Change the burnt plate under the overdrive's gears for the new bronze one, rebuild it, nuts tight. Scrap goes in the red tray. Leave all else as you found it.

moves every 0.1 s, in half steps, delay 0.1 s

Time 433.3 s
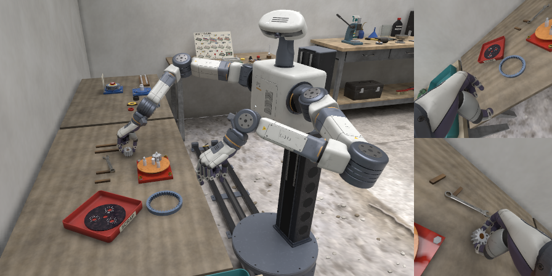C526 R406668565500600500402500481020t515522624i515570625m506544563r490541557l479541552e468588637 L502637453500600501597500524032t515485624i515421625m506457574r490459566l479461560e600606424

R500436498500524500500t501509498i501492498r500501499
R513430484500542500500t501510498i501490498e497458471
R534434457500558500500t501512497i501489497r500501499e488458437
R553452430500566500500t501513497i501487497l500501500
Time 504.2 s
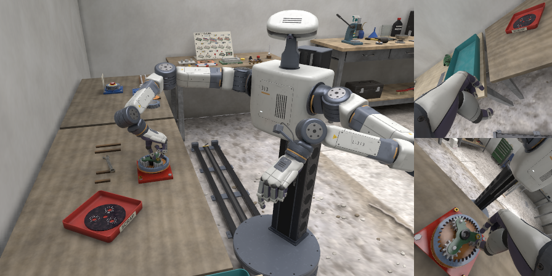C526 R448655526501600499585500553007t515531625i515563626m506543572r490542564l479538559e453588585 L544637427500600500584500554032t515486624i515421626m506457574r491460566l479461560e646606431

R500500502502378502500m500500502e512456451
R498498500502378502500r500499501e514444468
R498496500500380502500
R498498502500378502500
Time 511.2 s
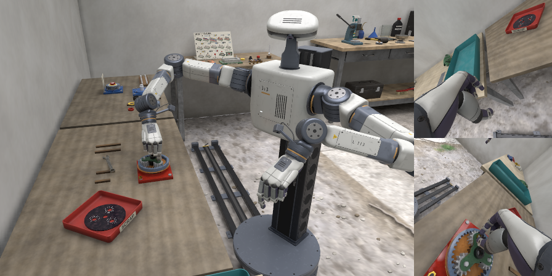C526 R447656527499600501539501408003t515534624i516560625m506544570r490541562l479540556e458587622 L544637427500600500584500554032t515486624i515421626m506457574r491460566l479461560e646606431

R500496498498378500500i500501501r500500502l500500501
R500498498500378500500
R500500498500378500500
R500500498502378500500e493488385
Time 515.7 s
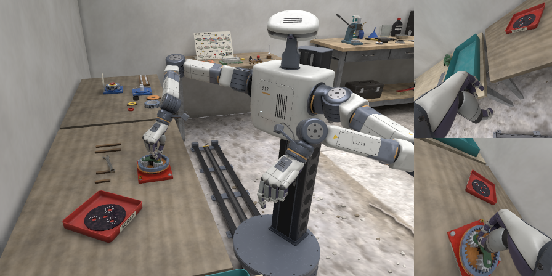C526 R447656526500600500430500428000t515540623i517552624m507544566r490541558l479540553e459587625 L545637427500600500584500554032t515486624i515421626m506457574r491460566l479461560e646606431

R502514502502620500500t501502500i500499500m500500501r500501501
R502514502500624500500m500500502l500500502
R502514502500624498500r500500502e482504381
R502514502502624498500t501501500i499500500m500500502e489508387
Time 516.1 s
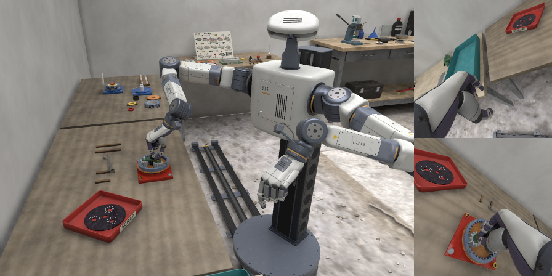C526 R447656527500600499400500499000t514540624i517552624m507544566r490542559l478541553e454587606 L544637427500600500584500554032t515486624i515421626m506457574r491460566l479461560e646606431

R502516500504624499500t501500500i500501500m500500502r500499502l501499501e499488388
R504516501502622498500t501499500i500502500m500499503r500499502l501499502e507470400
R502516500502622498500r500499502e513464413
R502514500502624498500m500500502r500500502l500500502e510490433
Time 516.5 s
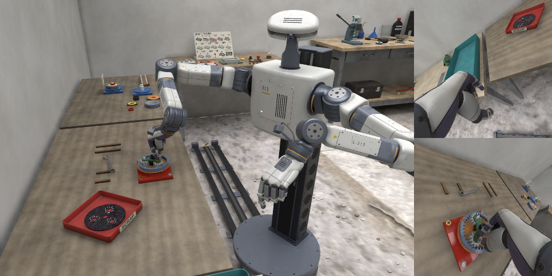C526 R447656527499600499432500573000t515540623i517553624m507544569r490541561l479540555e453584586 L545637428500600500584500554032t515486624i515421626m506457574r491460566l479461560e646606431

R502514500500624498500t501502500i500498500l500500501e506504452
R502514500500622498500t501505499i501495499m500500498r500501498l500500499e503508470
R500514498500624498500t501505498i501494498m500500497l500501498e500516488
R500514498500622498500t501504499i500496499m500500497r499500497l501501498e495524505
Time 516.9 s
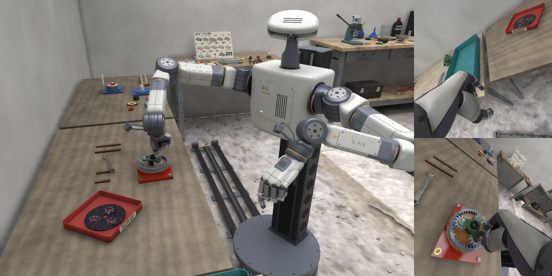C526 R447656527500600500509500600000t515540624i517552624m507544570r490541562l479540556e455581576 L544637427500600500584500554032t515486624i515421626m506457574r491460566l479461560e646606431

R500514498500624500500t501502499i500498499m500500497r499500497l500501498
R500514498500622500500t501501500i500499500m500500499r500500498
R498514498500622500500i500500501r500501500
R498514498498624500500t500501500m500500502r500500502l501499501
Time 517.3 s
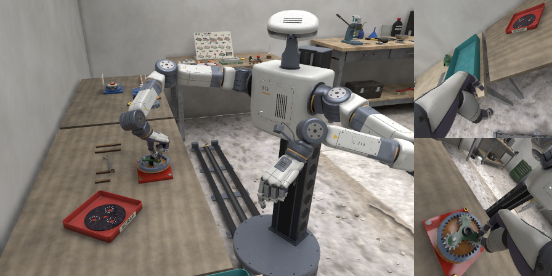C526 R448656527499600500579500561000t515540624i517552624m507544566r490541559l478541554e454585580 L544637427500600500584500554032t515486624i515421626m506457574r491460566l479461560e646606431

R498516498498624500500l501499502
R496516497498624500500t500499500i499502500m500500503r500499502
R496516499500624498500i499503500r500499502l500500502
R494516499500624498500m500500502
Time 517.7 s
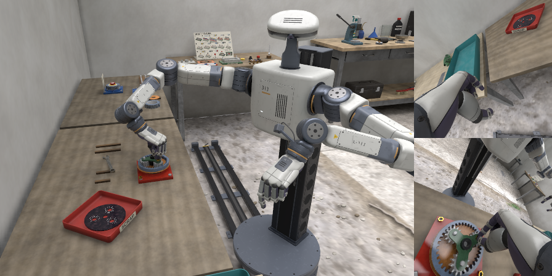C526 R448656526499600500599501483000t515539624i517551625m507544568r490541561l479540555e453587597 L545637428500600500584500554032t515486624i515421626m506457574r491460566l479461560e646606431

R496514501500622500500i499503501m500500502r500500502l500499502
R496514501500616500500t501501500i500501500
R495516503498608500500t500503500i500499500m500500499r500500499l501500500
R497516504498590500500m500500498l501501498
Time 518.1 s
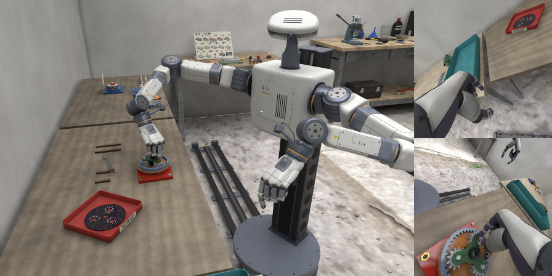C526 R448656526499600501556501417000t515539623i517552624m507544571r490541563l478539557e457586617 L545637427500600500584500554032t515486624i515421626m506457574r491460566l479461560e646606431

R497514504500566500500m500500497r500501497
R498514502500538498500l500501498
Rt501500500i500501500l500500499
Rm500500501r500500501
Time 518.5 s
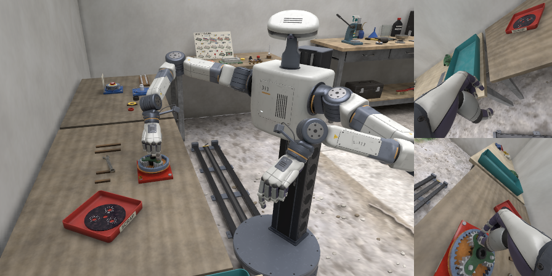C526 R447656526500600500512500401000t514540624i517552624m507544568r490541561l479540555e460584625 L545637427500600500584500554032t515486624i515421626m506457574r491460566l479461560e646606431

Rt501499500l500499501
Ri500502501m500500502r500500502l500500502
R500512502t501498500i500503501m500500502l500500502
R499508504t501495501i499506501m500500503r500500502
R499506504502486500500t500492501i498510501m500500504r500499503l500500502
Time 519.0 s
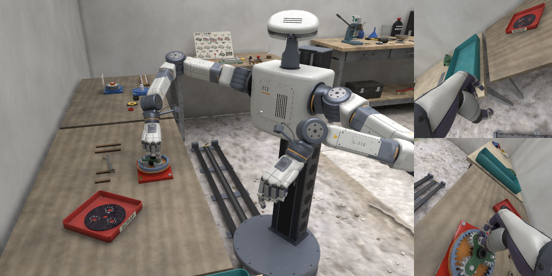C526 R447656526500600499510499400000t515540623i517552624m507544570r490541562l478540557e460584626 L544637427500600500584500554032t515486624i515421626m506457574r491460566l479461560e646606431

R500502502502462500500t500491501i498510501r500499503
R498498500502430500500t500492501i498510502e483526467
R498496498500402498500t500497500i499507501l500500501
R500494498498386498500i500502500r500500501
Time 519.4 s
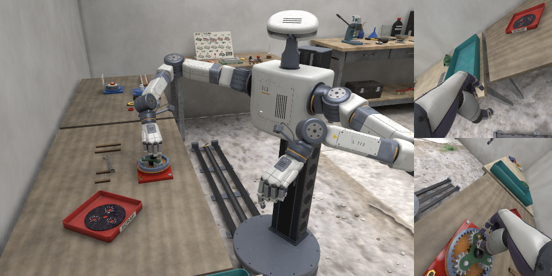C526 R447656527499600501541501409008t515530625i515563626m507544574r490540565l478540558e459586623 L544637427500600500584500554032t515486624i515421626m506457574r491460566l479461560e646606431

R502496498498380498500t500501500i500499500l501499501
R502498498500378500500
R500500498500376500500
R500500498500376500500e491492387
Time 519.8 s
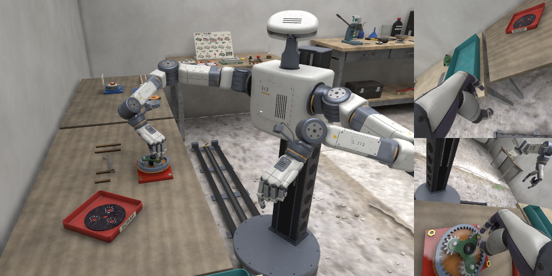C526 R447656527500600500594500467008t515531625i515563626m507544574r490540566l479539559e454589606 L544637427500600500584500554032t515486624i515421626m506457574r491460566l479461560e646606431

R500500500502378500500
R500498500502378502500
R500500500502378502500
R498500500500378502500e508480439
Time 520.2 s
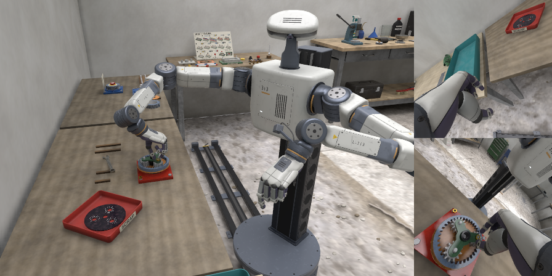C526 R448656526501600499588500548007t515531625i515563626m507544574r490540566l479539559e453589586 L544637427500600500584500554032t515486624i515421626m506457574r491460566l479461560e646606431

R498498502502378502500e510466451
R498498502502378502500e512452466
R500498502502378502500e512448480
R500498500500378500500
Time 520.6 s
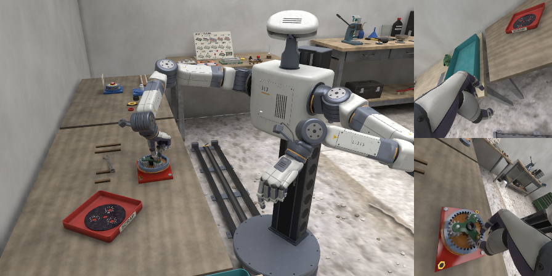C526 R447656527500600500524500597007t515531625i515563626m507544574r490540566l479539559e454583576 L544637427500600500584500554032t515486624i515421626m506457574r491460566l479461560e646606431

R500500500500378500500
R498500502500378500500e502468535
R498500502500378500500e497480554
R500498500500380500500
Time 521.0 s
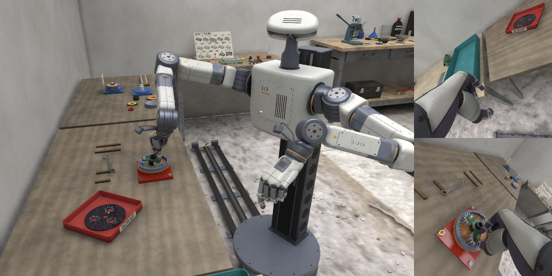C526 R447655527500600500444500583007t515531625i515563626m507544574r490540566l479539559e455576579 L544637427500600500584500554032t515486624i515421626m506457574r491460566l479461560e646606431

R500500500500382500500
R500500500500380500500e499506601
R500500500500380500500e501530624
R500500500498380500500
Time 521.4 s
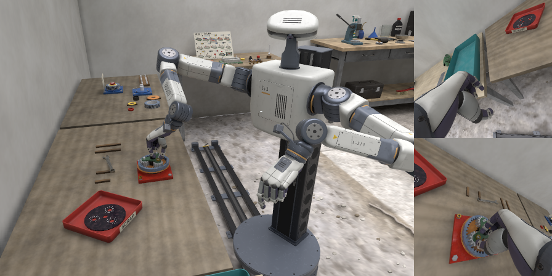C526 R447655527501600500401500515007t515531625i515563626m507544574r490540566l479539559e455574595 L544637427500600500584500554032t515486624i515421626m506457574r491460566l479461560e646606431

R498500502498380500500e519550635
R498500502498386500500
R498502502498396500500
R498504500498406500500
